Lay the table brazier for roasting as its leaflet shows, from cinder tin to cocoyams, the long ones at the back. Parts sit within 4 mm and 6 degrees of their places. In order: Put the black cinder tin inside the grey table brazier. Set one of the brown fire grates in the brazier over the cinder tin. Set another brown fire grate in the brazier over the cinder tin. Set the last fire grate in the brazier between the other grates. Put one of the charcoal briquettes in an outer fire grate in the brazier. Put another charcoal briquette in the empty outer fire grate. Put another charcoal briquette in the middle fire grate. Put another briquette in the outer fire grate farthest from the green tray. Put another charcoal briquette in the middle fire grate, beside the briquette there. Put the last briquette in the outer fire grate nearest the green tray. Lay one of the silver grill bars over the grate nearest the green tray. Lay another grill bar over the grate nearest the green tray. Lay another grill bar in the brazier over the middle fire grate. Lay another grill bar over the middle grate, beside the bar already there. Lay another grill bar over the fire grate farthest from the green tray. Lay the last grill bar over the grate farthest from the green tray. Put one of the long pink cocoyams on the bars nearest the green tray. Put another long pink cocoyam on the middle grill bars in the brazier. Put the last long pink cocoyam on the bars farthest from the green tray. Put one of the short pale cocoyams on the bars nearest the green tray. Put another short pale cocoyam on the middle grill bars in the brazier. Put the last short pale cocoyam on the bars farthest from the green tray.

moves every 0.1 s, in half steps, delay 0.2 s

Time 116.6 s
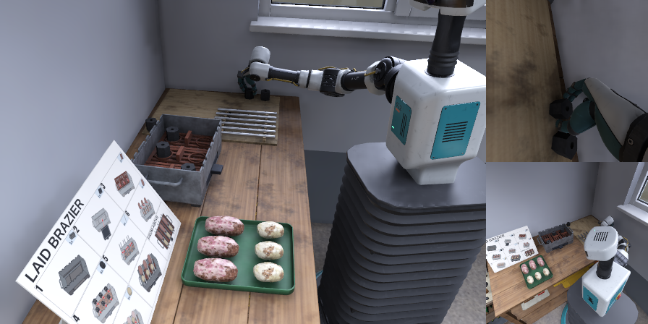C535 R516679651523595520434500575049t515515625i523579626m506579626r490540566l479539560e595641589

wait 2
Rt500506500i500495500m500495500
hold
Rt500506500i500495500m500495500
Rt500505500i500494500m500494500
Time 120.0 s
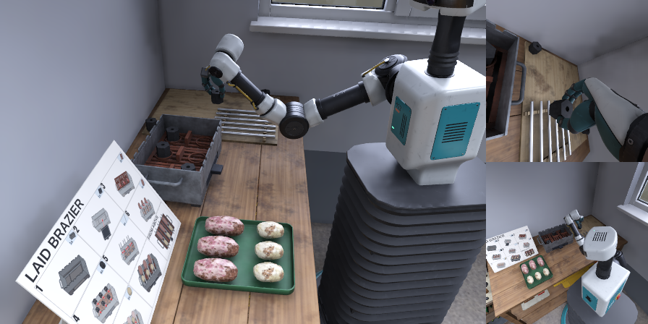C535 R482641554520595524424500565035t515522624i523572626m506572625r490543556l478542551e549648522

R474508380500494500500
R476520389
R479532404499496502500
R487548440
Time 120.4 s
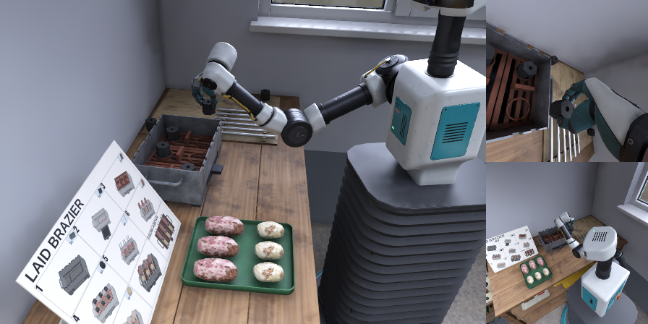C535 R477643534520595524422500563035t515522624i523572626m506572625r490543556l478542551e549645505

R495566472
R502570494
R503560499
R503536497
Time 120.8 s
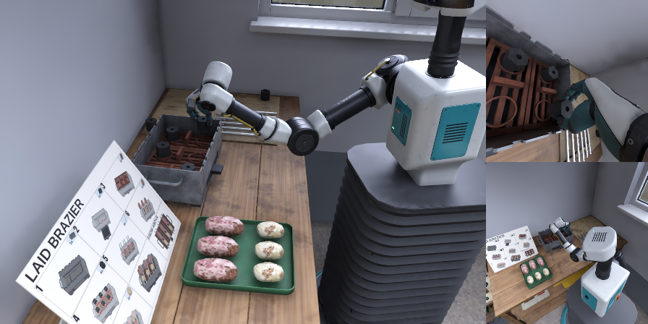C535 R475656527519595524421500562035t515522624i523572626m506572625r490543556l478542551e553650500

hold
R502498496500500500500
hold
Rt500512498m500495499
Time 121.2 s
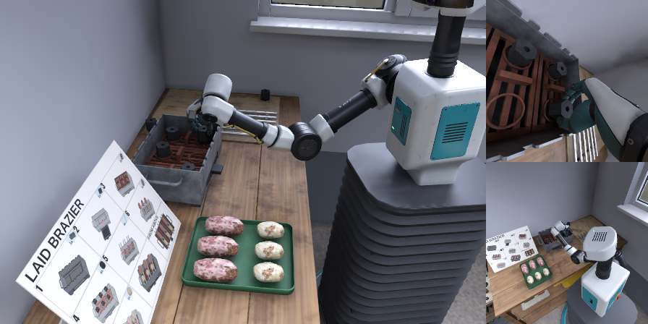C535 R475660526519595524421500562035t515522624i523572626m506572625r490543556l478542551e555652500

hold
R503496499
hold
hold
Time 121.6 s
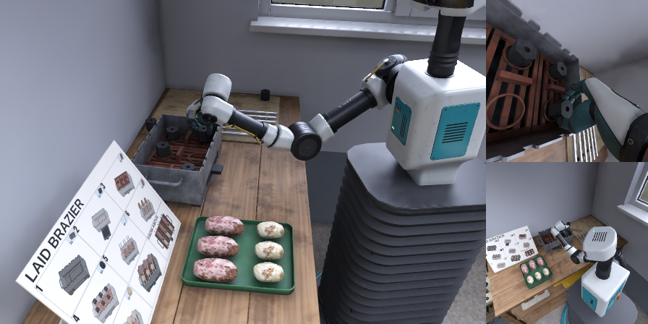C535 R475660526519595524421500562035t515522625i523572626m506572625r490543556l478542551e554652500

R502496501
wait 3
R503502499
R504508502499502502500
R504516502
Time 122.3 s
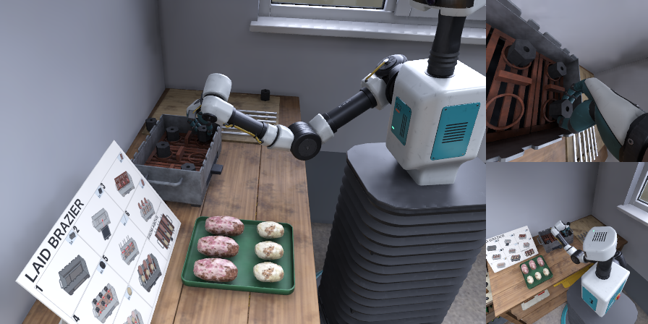C535 R475660527519595524421500562035t515522625i523572626m506572625r490543556l478542551e554652500

R502520501
R503514499
R503506497
hold
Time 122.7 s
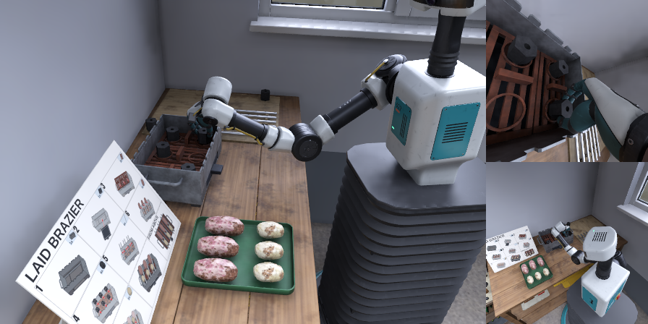C535 R475664527519595524422500562035t515522625i523572626m506572625r490543556l478542551e556654501

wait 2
Rt501509498i500495499m500496499
Rt500503500i500498500m500499500
Rt500499500i500501500m500501500
Rt500497500i500504500m500503500
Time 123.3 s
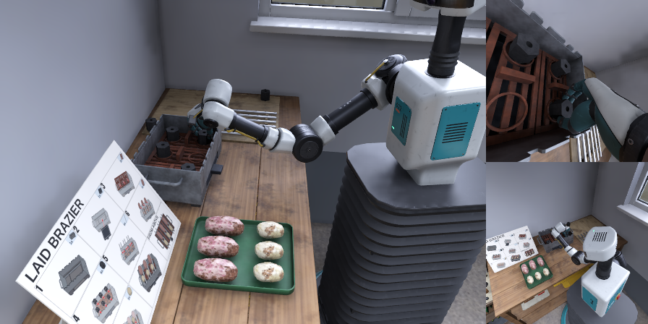C535 R475664527519595524422500563035t515522625i524572626m506572625r490543556l478542551e556655501

Rt500495500i500506500m500505500
Ri500504500m500505500r500498504l500498504
Rm500502500l500499503
Rt501500500r500498507l501498505
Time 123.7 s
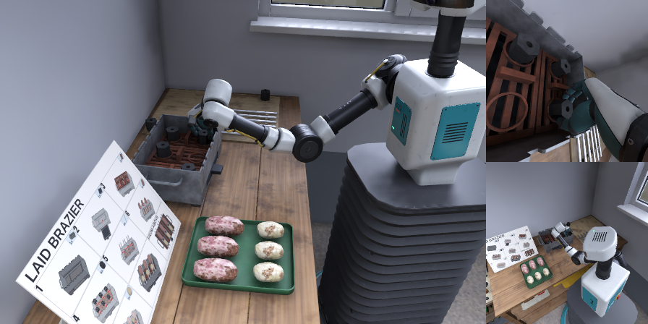C535 R475664527519595524422500562045t514517625i524577626m506577626r490543556l478541552e556655501

R503494499r500499504l500500503
R503484499r500500504l500500503
R503468499r500500502l500500502
R501444498r500500502
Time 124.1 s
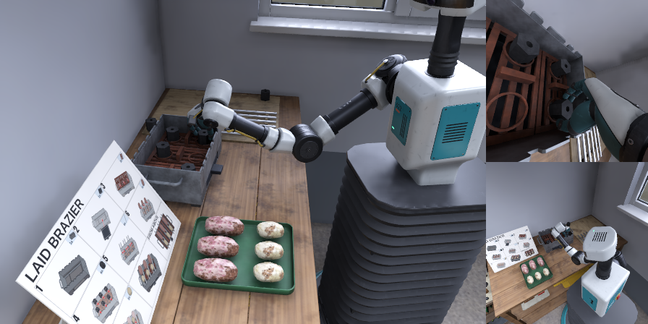C535 R475664527519595524422500562046t515517625i524577626m506577626r490541563l478540556e556654501

R501428503r500500502l501500501
R506428522499504502500l501500501
R512442547498510504500
R519460582498518506500r500499501l500499501
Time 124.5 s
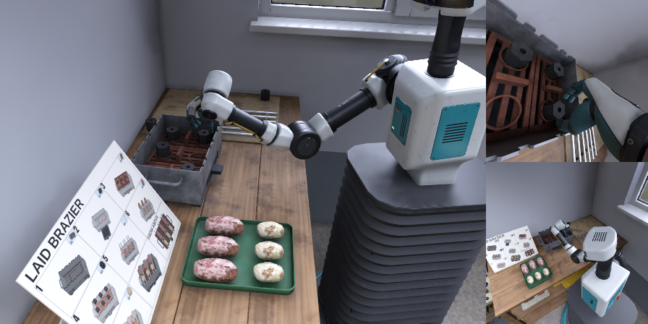C535 R475654527519595524422500563045t515517625i524577626m506577626r490541565l479540558e552649501

R522472605495522507500
R524484620495526507500
R527490623494528508500
R526496620494528508500
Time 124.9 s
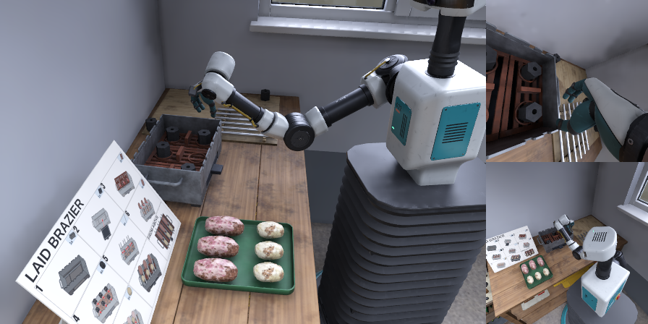C535 R478648543518597519430499571045t515517625i524577626m506577626r490540566l479539559e550649514

R529504619494528508500
R530510618494530508500
R532520618494532508500
R533526615494532508500
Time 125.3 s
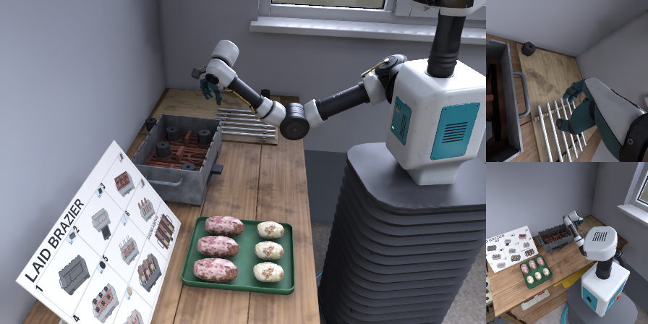C535 R483648566515598512444499583045t515517625i524577626m506577626r490540566l478539559e552650533

R537532612494534508500
R544534610494536508500
R552534607493538510500
R559532604494538508500
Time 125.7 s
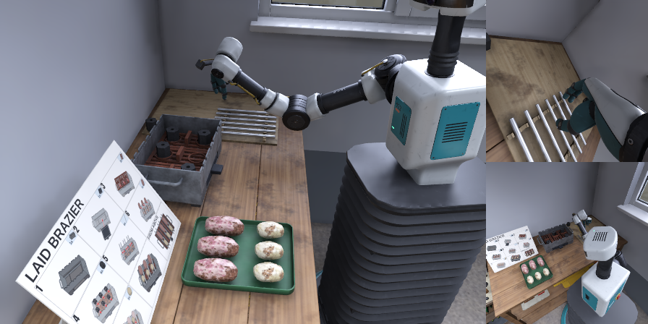C535 R489654589512599504464500593045t515517625i524577626m506577626r490540566l479539559e558651550

R563528601494538508500
R568524599495540507500
R573520597495540507500
R579518595493542506500
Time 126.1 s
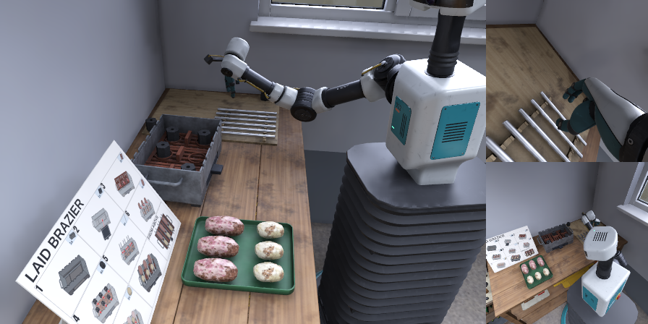C535 R500661609506600498488503599045t515517625i524577626m506577626r490540566l479539559e570650566

R581514594493542506500
R584512593493542506500
R585512591493540506500
R585514589494540504500
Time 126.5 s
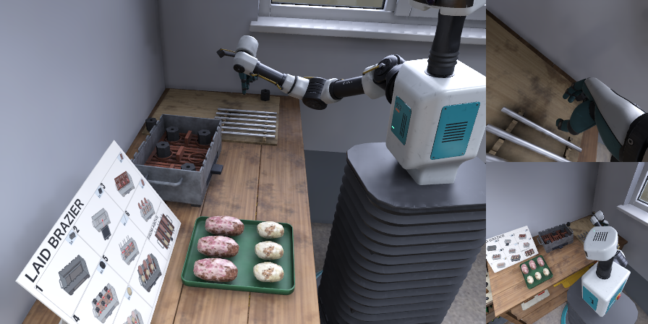C535 R514665627501600492516508598045t515517625i524577626m506577626r490540566l479539559e583644582

R583514584496538505500
R571516568496532505500
R553516549497524503500
R531512524497514501500
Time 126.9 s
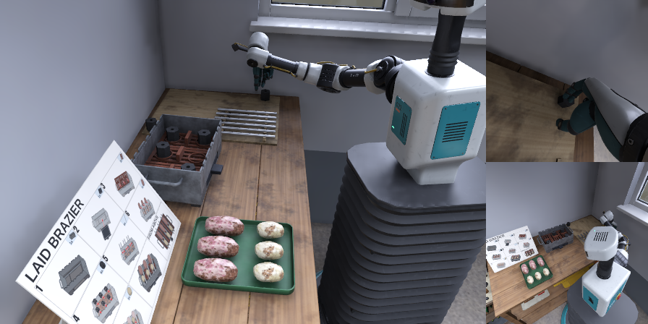C535 R530669644496599489540512591045t515517625i524577626m506577626r490540566l479539559e596632593

R514504508
hold
hold
hold
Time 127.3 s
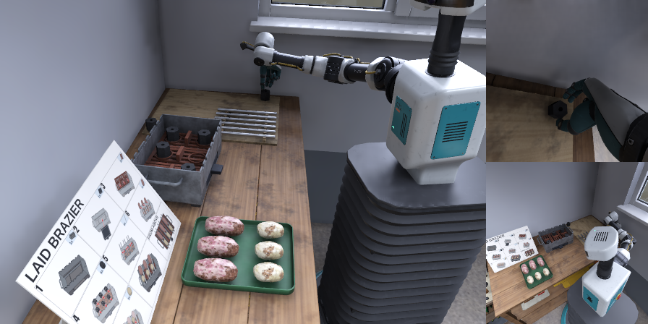C535 R534671649494599488547514587045t515517625i524577626m506577626r490540566l479539559e598630594

hold
hold
R504496495
R505496493
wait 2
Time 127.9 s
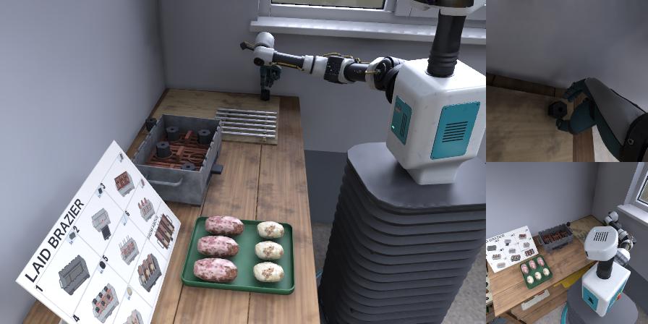C535 R534671649494599488547514587045t515517625i524577626m506577626r490540566l479539559e598630594

hold
R505514498t500497500i500502500m500502500
R505532498
R505542498
R503532497
